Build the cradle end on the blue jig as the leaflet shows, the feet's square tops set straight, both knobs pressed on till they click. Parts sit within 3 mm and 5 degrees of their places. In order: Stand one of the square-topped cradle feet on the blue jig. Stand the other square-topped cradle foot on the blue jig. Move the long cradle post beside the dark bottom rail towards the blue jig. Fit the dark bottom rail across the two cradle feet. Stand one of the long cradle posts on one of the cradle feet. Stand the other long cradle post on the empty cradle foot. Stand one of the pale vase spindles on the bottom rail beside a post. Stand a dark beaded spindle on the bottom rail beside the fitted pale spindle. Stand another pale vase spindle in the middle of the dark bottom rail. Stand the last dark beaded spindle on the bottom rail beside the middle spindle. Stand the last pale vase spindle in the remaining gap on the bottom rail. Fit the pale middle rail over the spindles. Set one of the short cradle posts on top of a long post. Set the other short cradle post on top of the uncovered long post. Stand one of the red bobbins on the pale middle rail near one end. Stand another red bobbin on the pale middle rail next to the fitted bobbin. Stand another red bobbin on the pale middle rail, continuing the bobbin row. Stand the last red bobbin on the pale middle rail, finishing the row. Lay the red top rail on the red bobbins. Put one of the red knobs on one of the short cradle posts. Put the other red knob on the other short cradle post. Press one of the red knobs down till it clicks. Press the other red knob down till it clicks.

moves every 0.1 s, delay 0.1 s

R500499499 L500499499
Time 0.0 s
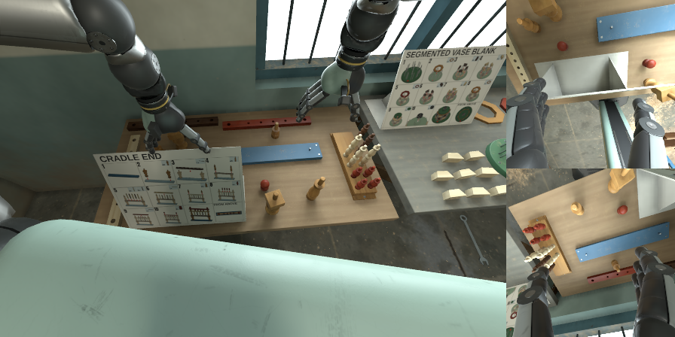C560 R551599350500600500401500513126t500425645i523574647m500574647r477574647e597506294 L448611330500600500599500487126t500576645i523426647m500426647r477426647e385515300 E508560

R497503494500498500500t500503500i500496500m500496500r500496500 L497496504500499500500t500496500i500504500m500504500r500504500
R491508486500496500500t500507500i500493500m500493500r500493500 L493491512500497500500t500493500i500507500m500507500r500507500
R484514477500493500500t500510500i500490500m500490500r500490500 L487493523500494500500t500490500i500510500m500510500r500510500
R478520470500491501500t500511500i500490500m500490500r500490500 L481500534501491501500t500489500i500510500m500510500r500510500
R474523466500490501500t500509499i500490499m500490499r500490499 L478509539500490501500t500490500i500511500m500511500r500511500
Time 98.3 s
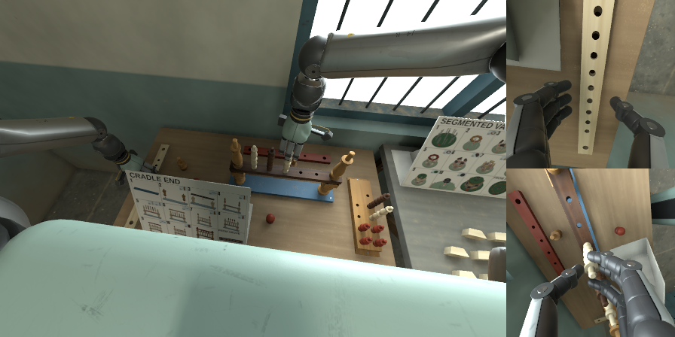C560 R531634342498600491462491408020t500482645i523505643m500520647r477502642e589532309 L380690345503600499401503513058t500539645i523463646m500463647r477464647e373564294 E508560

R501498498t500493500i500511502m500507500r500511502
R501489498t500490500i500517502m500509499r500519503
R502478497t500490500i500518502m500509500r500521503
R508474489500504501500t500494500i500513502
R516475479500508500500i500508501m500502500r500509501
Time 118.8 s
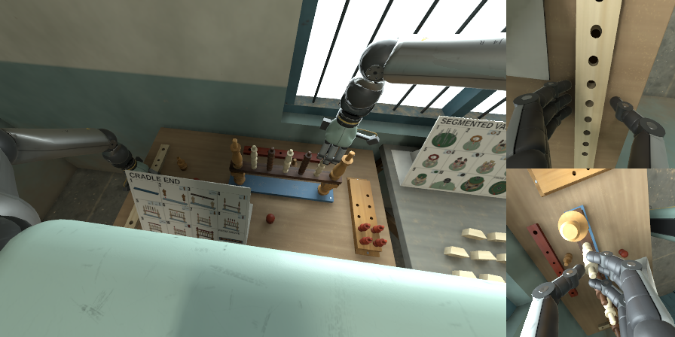C560 R561634338496599490462489408017t500483645i523503642m500519647r477503642e611532297 L380702345503600499401503513058t500539645i523463646m500463647r477464647e377571297 E508560

hold
Lt500489500i500506500m500507500r500506500
hold
Lt500489500m500507500r500506500
Lt500489499i500506500m500507500r500506500
Lt500493500i500506500m500507500r500506500
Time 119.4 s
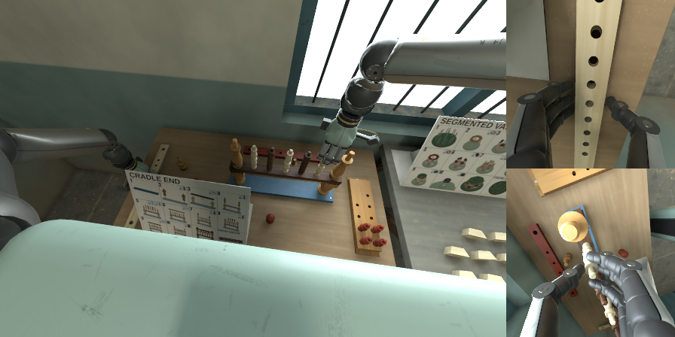C560 R561634338496599490462489408017t500483645i523503642m500519647r477503642e611532297 L379702345503600499401503513044t500530645i523468646m500469647r477469647e377571297 E508560

Lt500494500i500506500m500507500r500506500
Lt500492499i500505500m500508499r500506500
Lt500489498i500506500m500509498r500507499
Lt500486497m500509498r500508499
Lt500485496i500507500r500509498
Lt500484495i500508499
Li500509498
Rt500499500i500498500m500494498r500498500 L501498499
Ri500499500m500498500r500499500 L501487500
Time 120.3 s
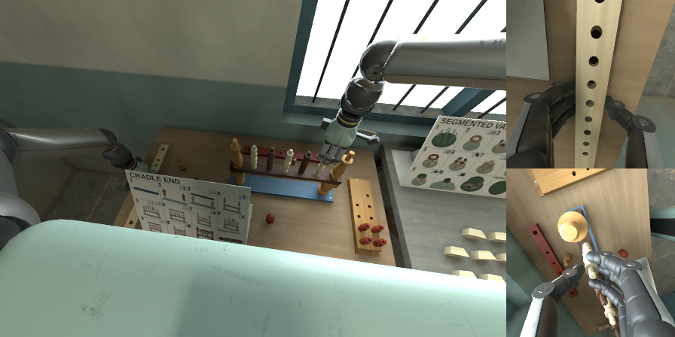C560 R561634338496599490462489408017t500483645i523503642m500519647r477503642e611532297 L379702345503600499401503513037t500527646i523472648m500472648r477472647e377571298 E508560

Ri500501500m500501500r500501500 L501474500
R501499499i500502500 L503460500
Rt500500499i500503500m500501500r500503500 L506450499500501500500e486472489
Rt500499500m500501500 L508445500500502500500
Rt500497500i500504501m500503500r500504501 L509445499500503500500
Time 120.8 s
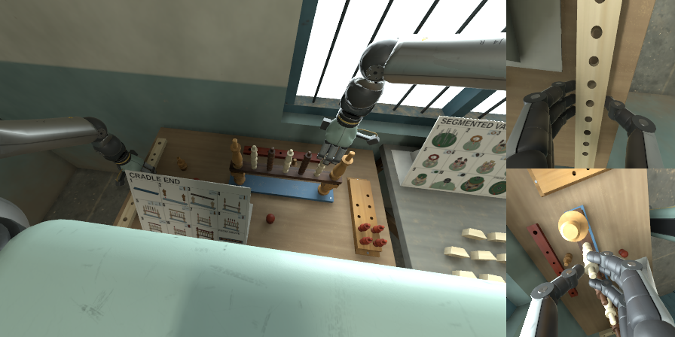C560 R561634338496599490462489408020t500482645i523504642m500520647r477503642e611532297 L381687345503600499401503513037t500527646i523473648m500472648r477472647e371562292 E508560

Rt500493500i500511502m500506500r500511502 L508446499500503500500
R500498498t500491500i500517503m500509499r500518503 L508446499499503500500
R501489498t500491500i500518503m500509499r500519503 L509445499499502500500
R503479499i500514502m500505500r500514502e500486496 L510446499500502500500
R512470499501500500500m500501500 L510446499500502500500
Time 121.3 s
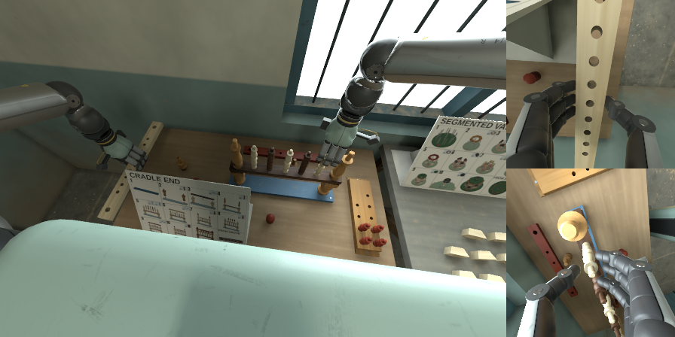C560 R561632338496599490462489408036t500474645i523519645m500528646r477519645e612531296 L385658345503600499402503518037t500527646i523473648m500472648r477472647e365552283 E508560

R524467499i500505501r500504501 L511446499500503500500
R536474500502500499500m500498500 L518451499499505500500
R545484501502500499500 L528458499499508500500e506484510
R549493501502500499500 L540471499500512500500e510483517
R550500502503500499500r500501500 L549481498500515501500e513481522
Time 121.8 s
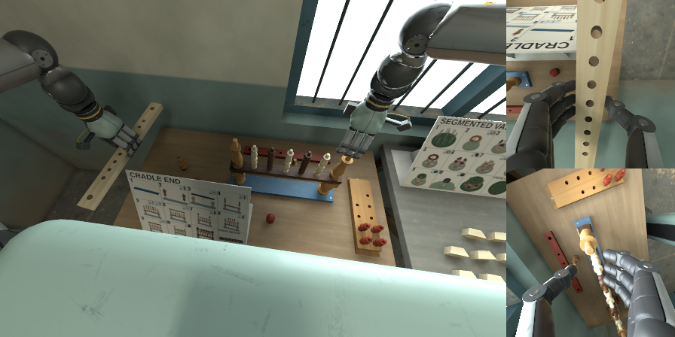C560 R575619339497600492462492408040t500471645i523528646m500529647r477527646e619523287 L394632345503600499404503527037t500527646i523473648m500472648r477472647e364545281 E508560

R544513501503500498500 L553488497499515500500e517482527
R538526500 L554488497500516500500e520481528
R532535500502500499500 L552489497500516500500e523478528
R530539500 L553488497500516499500e525478528
R528540500502500499500e508526499 L553487497500515499500e528482529
